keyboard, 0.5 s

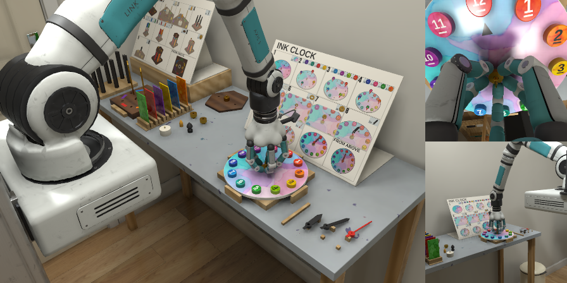R 95 680 892, 0 100 -1, -41 -1 -91, 21, tips 0 -20 145, 17 -6 143, 10 15 144, -7 16 144, -18 -6 144. Base. Camera 721, -4 55 83, 100 7 0

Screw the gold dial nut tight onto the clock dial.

> s2 e8 x19 thumb 0 7 -3 index -10 3 -4 middle -5 -8 -5 ring 6 -8 -5 little 9 3 -5
